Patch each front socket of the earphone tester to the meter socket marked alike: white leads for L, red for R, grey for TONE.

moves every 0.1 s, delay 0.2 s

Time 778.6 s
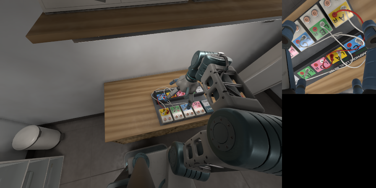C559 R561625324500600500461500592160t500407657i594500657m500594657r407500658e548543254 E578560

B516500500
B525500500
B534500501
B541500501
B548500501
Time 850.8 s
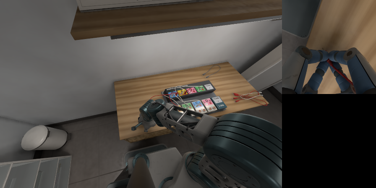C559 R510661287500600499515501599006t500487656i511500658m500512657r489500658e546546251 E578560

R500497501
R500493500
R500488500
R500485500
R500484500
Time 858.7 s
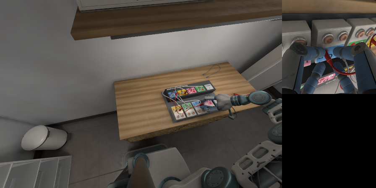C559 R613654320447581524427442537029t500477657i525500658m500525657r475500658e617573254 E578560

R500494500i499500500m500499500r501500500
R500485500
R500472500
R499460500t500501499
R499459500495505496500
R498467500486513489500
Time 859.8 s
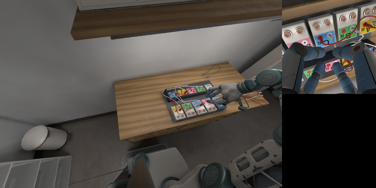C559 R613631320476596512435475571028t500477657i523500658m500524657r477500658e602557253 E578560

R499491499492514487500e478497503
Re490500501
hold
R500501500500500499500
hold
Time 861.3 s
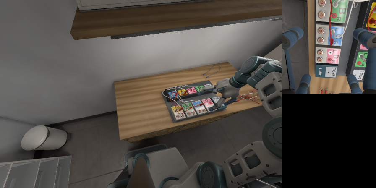C559 R612627318500600500553499585146t500416658i581500659m500581658r419500659e585550252 E578560

R499500497500548500500
R499499497500547500500
R499499497500547500500
R499500497500548500500
R499500496500545500500
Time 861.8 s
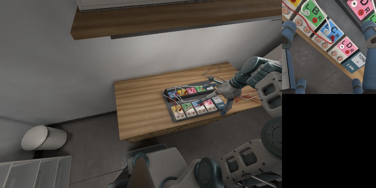C559 R612627316501600500599499514160t500407657i593500657m500593658r407500657e583548252 E578560

R499500497500528500500e500499497
R500500499500510500500
hold
R500500500500500500500
hold
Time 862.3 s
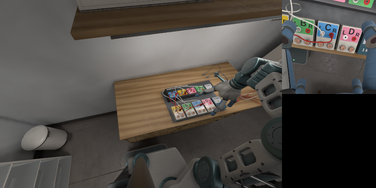C559 R612627315500600500593499463160t500407657i593500657m500593658r407500657e581547251 E578560

hold
B502500500
B508500500
B518500501
B528500501
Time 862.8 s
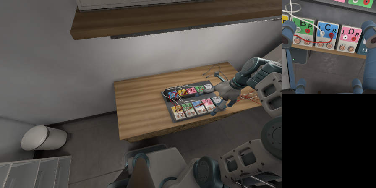C559 R612627315501600500593499463160t500407657i593500657m500593658r407500657e581547251 E578560

B536500501
B543500501
B551500502
B557500502
B562500502
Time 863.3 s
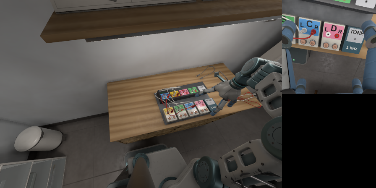C559 R612627315501600500593499463160t500407657i593500657m500593658r407500657e579547250 E578560

B565500503
B567500503
B568500503
B568500502
B567500502
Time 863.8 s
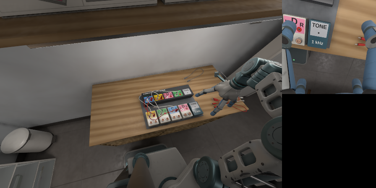C559 R612627315501600500593499463160t500407657i593500657m500593658r407500657e578547250 E578560

B564500502
B559500502
B553500502
B547500502
B540500502
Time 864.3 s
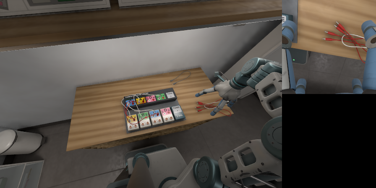C559 R612627315500600500593499463160t500407657i593500657m500593658r407500657e578547250 E578560

B532500501
B523500501
B513500500
hold
hold
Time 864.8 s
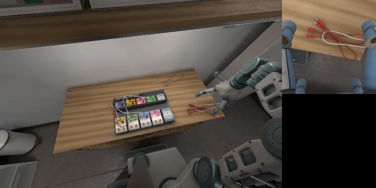C559 R612627315500600500593500463160t500407657i593500657m500593658r407500657e580547251 E578560

hold
hold
hold
hold
Rt500509500i500500498m500512494r499500498
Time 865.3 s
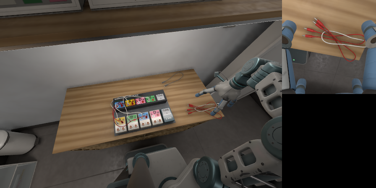C559 R612627315501600500593499463160t500407657i593500657m500593658r407500657e581547251 E578560

Rt500524505i487500504m500513493r513500504
Rt500536506i480500506r520500506
Rt500535503i480500506r520500506
Rt500534498i480500504r520500504
Rt500525496i480500503r520500503
Rt500517496i480500502r520500502
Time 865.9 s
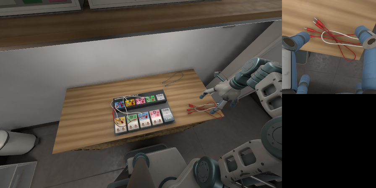C559 R612627315501600500593499463146t500441663i577500662m500606651r422500662e581547251 E578560

Ri480500500r520500500
Ri480500499r520500499
Ri480500498r520500498
Ri480500497r520500497
Ri481500496r519500496
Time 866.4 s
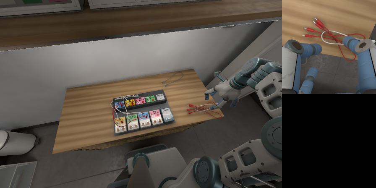C559 R612627315501600500593499463120t500467658i549500664m500606651r451500664e581547251 E578560

Ri484500495r516500495
R504502500500494500500i489500495r512500495
R512506501500483499500i493500497r507500497
R519510502499472498500
R521511502499464497500
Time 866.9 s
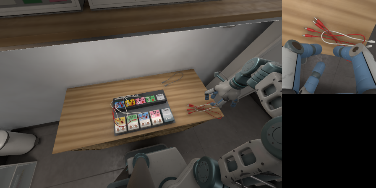C559 R612627315501600500594499466120t500468658i523500659m500606651r477500659e582548251 E578560

R520511502499461497500
R518509502499460497500
R517509502498460497500
R516509501497460497500
R515508501497460497500
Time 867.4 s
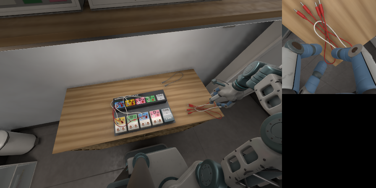C559 R622632316505600500596495527120t500468658i520500658m500606651r480500658e587551254 E578560

R515507502497460497500
R515508501496460497500
R514508501495460497500
R514508501495460497500
R514507501495460497500
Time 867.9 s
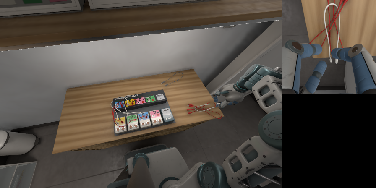C559 R631637317510599499554495584120t500468658i520500658m500606651r480500658e590554256 E578560

R514507501494460497500
R514507502494461497500
R514508502493461497500
R515508502493461497500
R515508501493460497500
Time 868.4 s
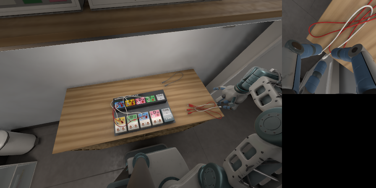C559 R638641317516599499484504599120t500468658i520500658m500606651r480500658e593557259 E578560

R516508501493460497500
R517509501492461497500
R518510502491461497500
R519512502491461497500
R520514502491461497500
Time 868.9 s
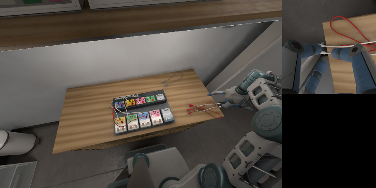C559 R647645318521598499424517563120t500468658i520500658m500606651r480500658e596561262 E578560

R520519502492468498500
R517525502495481498500
R511527501498492499500
R504523500
R496515500
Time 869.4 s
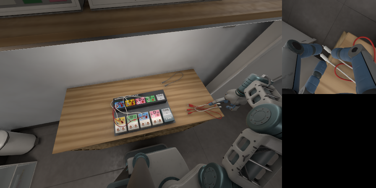C559 R657655319525597498404525508120t500468658i520500658m500606651r480500658e600568266 E578560

R488506500
R482500500
R479499500
R479500500
R479500500
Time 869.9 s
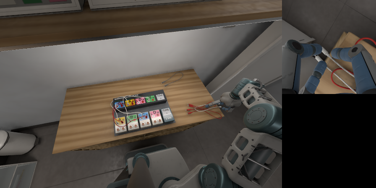C559 R654661319526597499404526506120t500468658i520500658m500606651r480500658e600569267 E578560

R479500500
R479500500
R479500501
R478500501
R478500502
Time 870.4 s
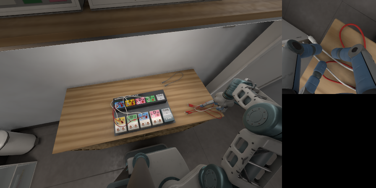C559 R643661319526597499404526506120t500468658i520500658m500606651r480500658e595565266 E578560

R479500504
R480499507m500502499
R480500508m500504498
R480500509m500503499
R480500509
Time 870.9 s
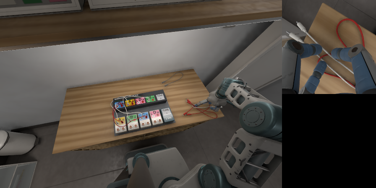C559 R632661321526597499404526506118t500468658i520500658m500604652r480500658e589562266 E578560

R479501510500499500500m500508496
R479501510m500510494
R481500509m500510493
R482500509m500505496
R482500509m500498501
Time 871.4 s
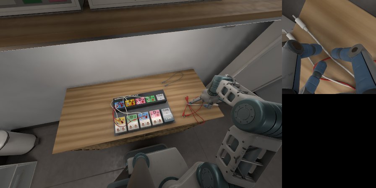C559 R622661326526597499403526505121t500468658i520500658m500608651r480500658e584562269 E578560

R482500509m500495503
R482499509m500495503
R481499509
R482500509
R484500508
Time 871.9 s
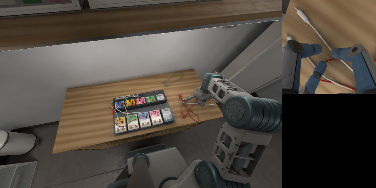C559 R612661331526597499404526505121t500468658i520500658m500608650r480500658e578562272 E578560

R489495505
R494486503
R506480499500500502500
R521480496500499505500
R535486493500498509500
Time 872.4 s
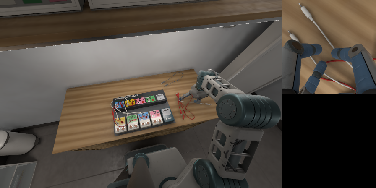C559 R605659334526597499404526505120t500468658i520500658m500607650r480500658e574562274 E578560

R543494492500498513500
R536500493500498512500
R520501496500499507500
hold
hold
